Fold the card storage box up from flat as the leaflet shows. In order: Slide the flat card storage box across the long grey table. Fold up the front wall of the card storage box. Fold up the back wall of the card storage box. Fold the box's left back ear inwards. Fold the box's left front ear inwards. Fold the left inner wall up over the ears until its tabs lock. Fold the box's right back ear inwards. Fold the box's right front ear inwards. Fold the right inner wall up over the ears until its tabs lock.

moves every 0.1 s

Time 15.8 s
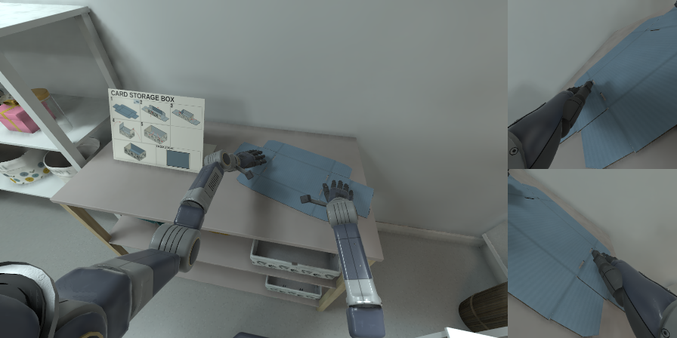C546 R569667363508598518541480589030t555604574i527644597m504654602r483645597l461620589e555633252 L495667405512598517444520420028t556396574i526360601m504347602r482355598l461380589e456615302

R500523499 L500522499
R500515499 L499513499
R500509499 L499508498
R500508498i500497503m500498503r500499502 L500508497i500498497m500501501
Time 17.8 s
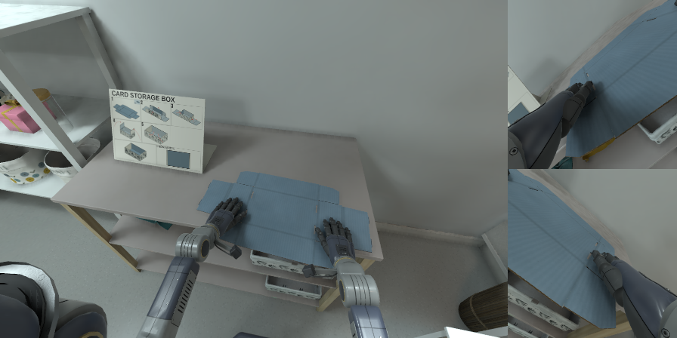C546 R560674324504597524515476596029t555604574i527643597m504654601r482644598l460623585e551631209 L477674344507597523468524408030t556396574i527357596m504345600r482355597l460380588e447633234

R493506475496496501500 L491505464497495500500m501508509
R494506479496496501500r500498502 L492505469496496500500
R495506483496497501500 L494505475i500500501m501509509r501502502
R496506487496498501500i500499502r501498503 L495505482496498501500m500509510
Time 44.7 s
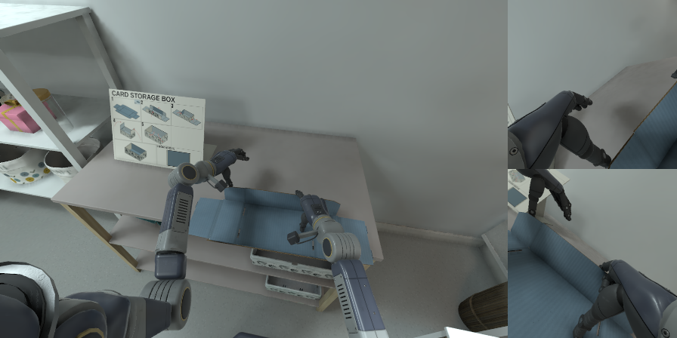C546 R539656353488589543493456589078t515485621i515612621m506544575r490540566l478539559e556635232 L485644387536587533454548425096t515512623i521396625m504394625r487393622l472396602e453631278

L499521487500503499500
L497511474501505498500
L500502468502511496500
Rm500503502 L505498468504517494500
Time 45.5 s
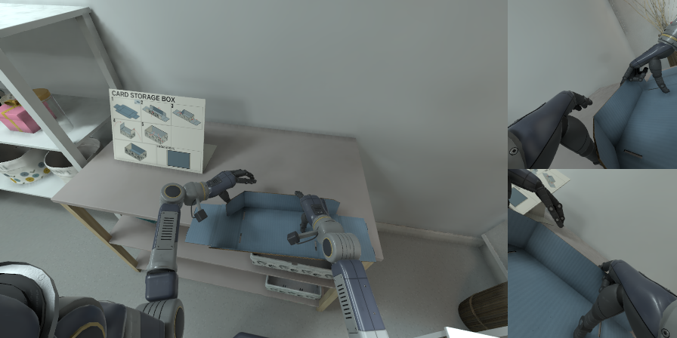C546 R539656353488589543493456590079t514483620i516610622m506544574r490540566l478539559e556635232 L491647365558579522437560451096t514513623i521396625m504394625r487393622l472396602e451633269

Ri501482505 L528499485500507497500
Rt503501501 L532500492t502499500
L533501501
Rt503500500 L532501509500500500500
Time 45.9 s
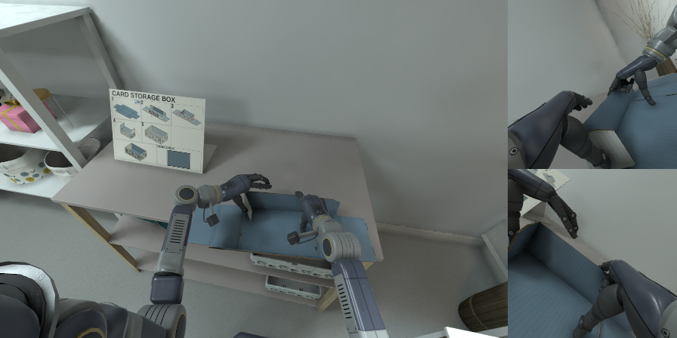C546 R539656354488590543493456590078t514483620i516609622m506543574r490540566l478539559e556635232 L504647362561577518436562455096t514514622i521396625m504394625r487393622l472396602e452634268

Ri500483505 L528501517t503497501
Rt502500500 L523501521
Rt502501500 L515501516t501497501
L504500507t499495501
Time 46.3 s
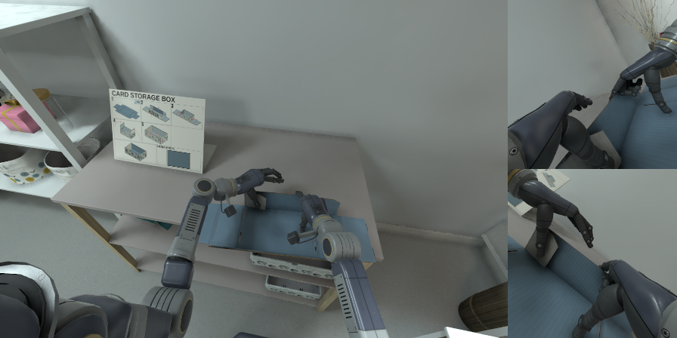C546 R539656354488590543493456590078t516483620i515610621m506544574r490540566l478539559e556635232 L513648369561577517435561455096t520517621i521396625m504394625r487393622l472396602e454631276

L491499493t496492501
Rt500500501 L480499482t495491502
L473499480t496494501
Rt499500500 L469499484t498498500
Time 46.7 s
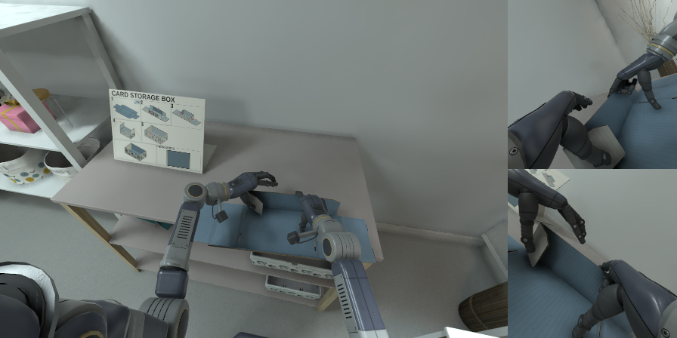C546 R539656354488590543493456590078t516484621i515610621m506544574r490540566l478539559e555635232 L506647363561577518436562455096t516508623i521396625m504394625r487393622l472396602e452633269

L466500492t498499500
L464500497t500504500
Rt499500500 L458500490
L452499478t501504500
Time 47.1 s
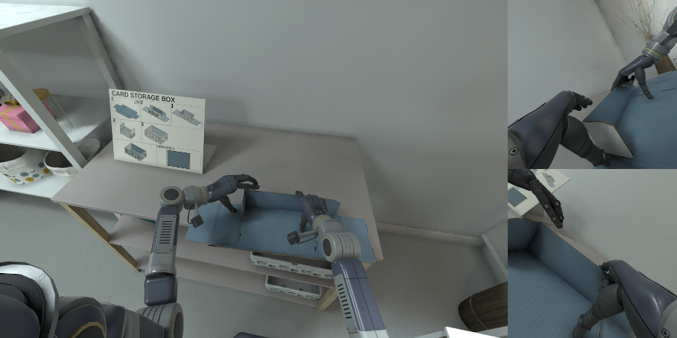C546 R539656353488589543493456590078t516484620i515610621m506544574r490540566l478539559e555635232 L489647359561577518436562455096t514511623i521396625m504394625r487393622l472396602e450634266

L454499468500499500500
L460500461
L468501454499498500500
Rt499500500 L479501450499496500500
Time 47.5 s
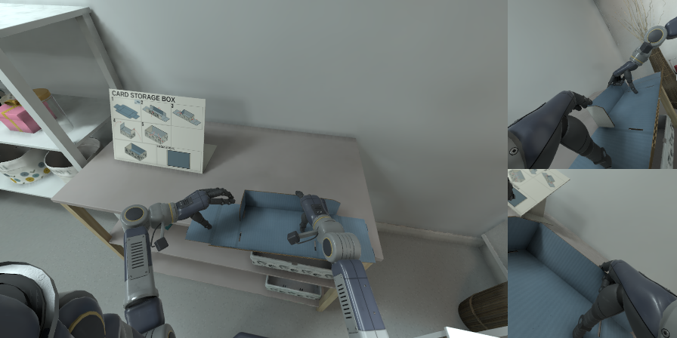C546 R539656354488589543493456590078t515484620i515610622m506544574r490540566l478539559e556635232 L471647343561577520437562453096t515512623i521396625m504394625r487393622l472396602e451635255

L497501459500495500500
L514502473500496500500
L524505494499500501500
L526505512499503500500
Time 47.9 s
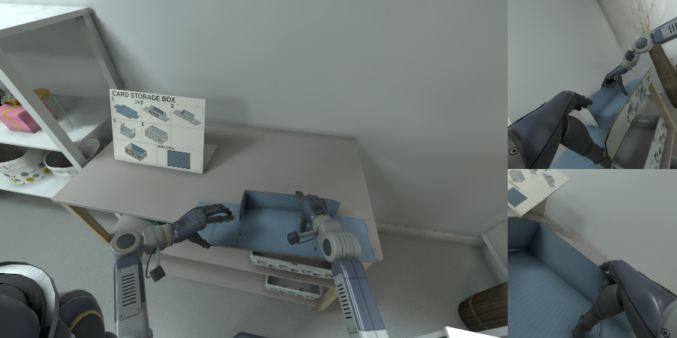C546 R539656354488589543493456590077t515485621i515610622m506544574r490540566l478539559e556635233 L474648331560577523439562450096t515513623i521396625m504394625r487393622l472396602e453634240

L523498521500507500500
Rt499500500 L520490524500510500500t501498501
L522488522500511500500
L526489517500511500500t500498501
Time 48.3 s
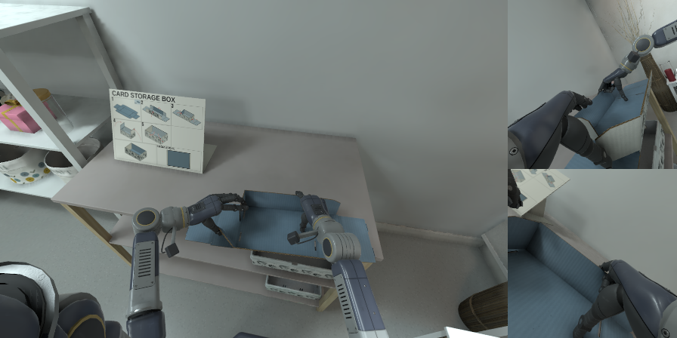C546 R539656353488589543493456590078t515484621i515610622m506544574r490540566l478539559e556635232 L484645340562577514433562459096t516513623i521396625m504394625r487393622l472396602e451635253

L530492509500511500500
L532495502500511500500t499497501
L532498495500510500500
L530501490500510500500t500497501
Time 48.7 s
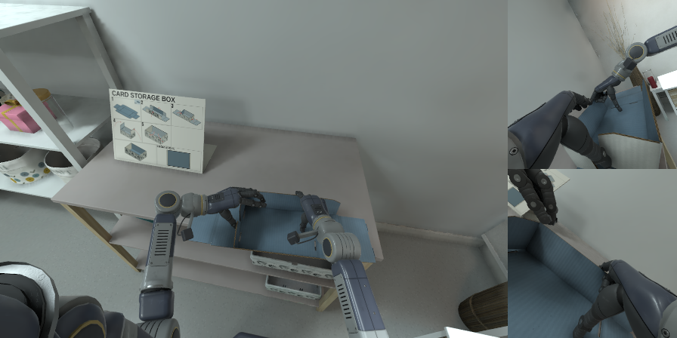C546 R539656353488590543493456590078t515484621i515610622m506544574r490540566l478539559e556635232 L497643341564577503427561470096t515513623i521396625m504394625r487393622l472396602e450635261

L527504484500510500500
L523506481500509500500
L515505485500506500500
L505502494
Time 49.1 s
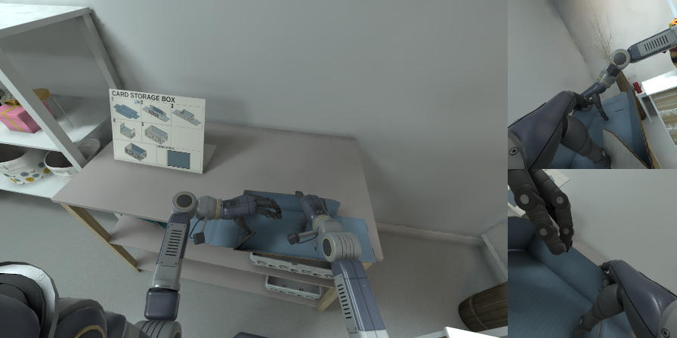C546 R539656353488590543493456590078t515484621i515610622m506544574r490540566l478539559e555635232 L507645334563577495423561480096t514511623i521396625m504394625r487393622l472396602e450635260

Ri502482506 L489497509500496499500
L475494522500491499500t501500500
L466495522500489500500
L460497515501487500500t501501500
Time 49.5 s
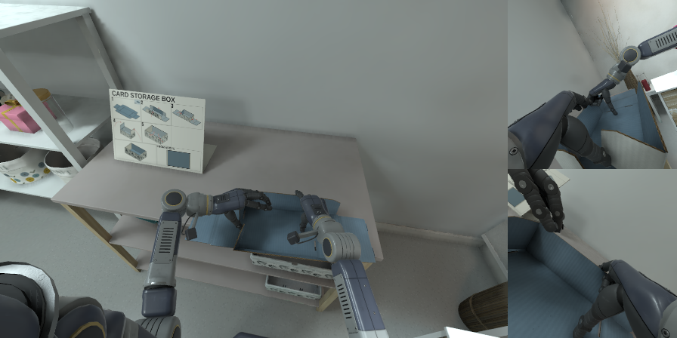C546 R539656353488589543493456590079t515484621i516612621m506544574r490540566l478539559e555635232 L498643341564577502426562472096t515511623i521396625m504394625r487393622l472396602e450635262

Ri501479506 L451502502506480498500
L444508491511472495500
Rm499502502 L441510485513468494500t500501500
L442511485513468495500
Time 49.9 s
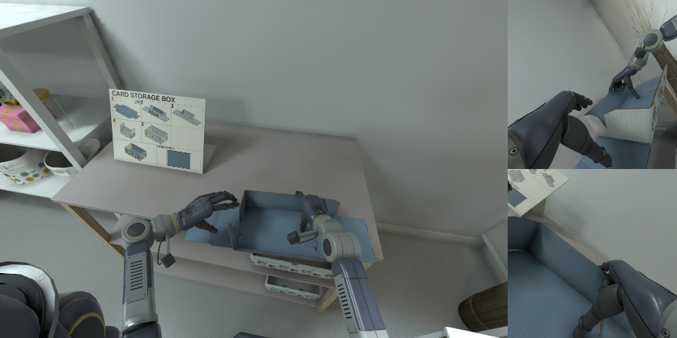C546 R539656354488589543493456590077t515484621i516609622m506543574r490540566l478539559e556635232 L473645340561570537445571456096t516512623i521396625m504394625r487393622l472396602e453635242

L443511486513468495500
L447511488513471495500
L468508493508482497500
Rt498500500i499483505 L490503499
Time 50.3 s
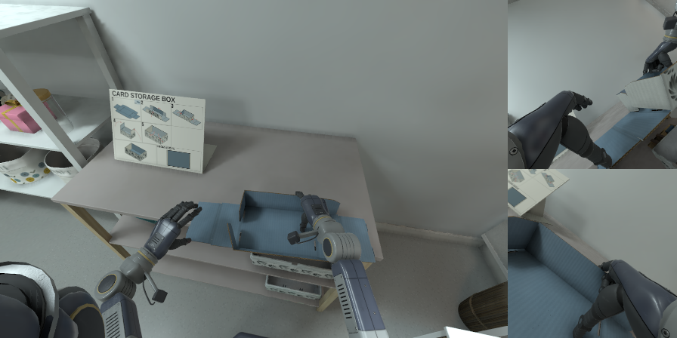C546 R539656354488589543494456590077t515485621i516609622m505543574r490540566l478539559e555635233 L451649336544557570470582452096t516513623i521396625m504394625r487393622l472396602e459631228

Rm500503503
hold
hold
Rm501503503
hold
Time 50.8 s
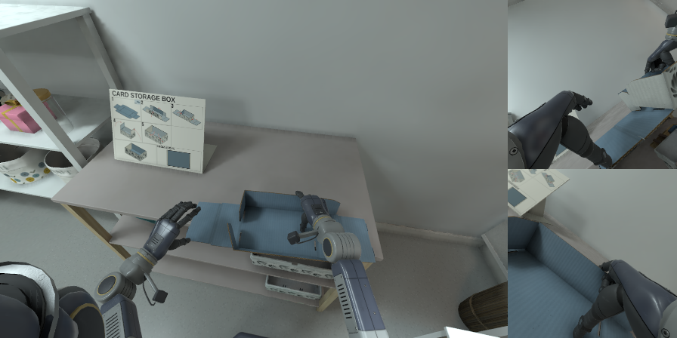C546 R539656354488590543493456590078t514484621i515610621m506544574r490540566l478539559e556635233 L451649336543557570470582452096t516513623i521396625m504394625r487393622l472396602e459631228

L501499502
hold
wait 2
Ri502481506m499502502
hold
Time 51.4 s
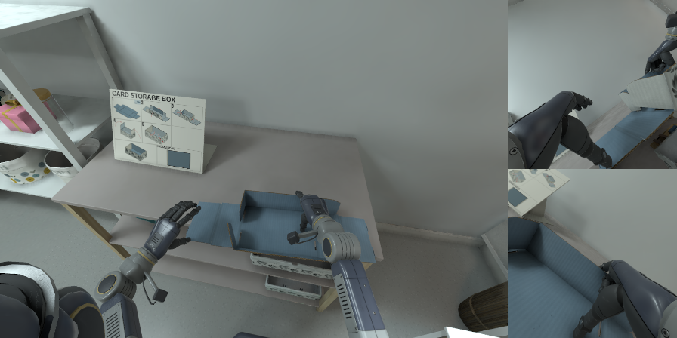C546 R539656354488590543493456590078t514484621i514611621m506544574r490540566l478539559e556635233 L451648336543557570470582452096t516513623i521396625m504394625r487393622l472396602e459631228

Rt500500499
hold
hold
hold
Rt500500501
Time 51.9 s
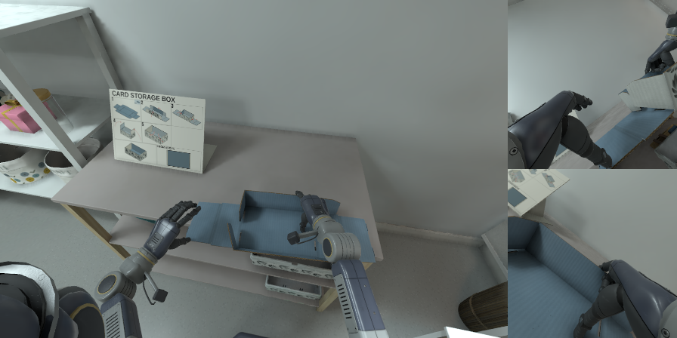C546 R539656354488589543493456589078t514485620i515611621m506543574r490540566l478539559e556635233 L451648336543557570470582452096t516513623i521396625m504394625r487393622l472396602e459631228

hold
hold
hold
Rm500503503
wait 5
Rt501500500
hold
hold
hold
hold
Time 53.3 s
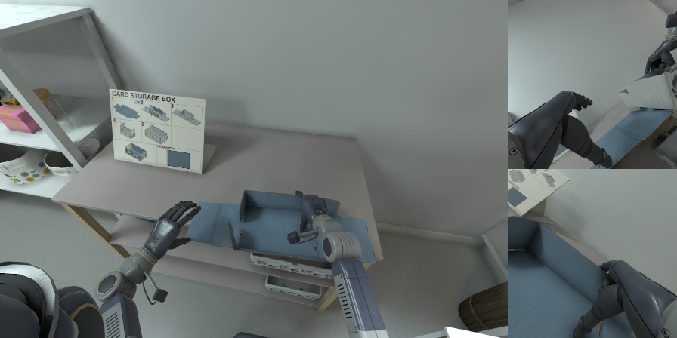C546 R539656354488590543493456590078t515484621i515611621m506544574r490540566l478539559e556635233 L451648336543557570470582452096t516513623i521396625m504394625r487393622l472396602e459631228

hold
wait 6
L501510495503497498500
L502519490506493496500
L502522488507492496500
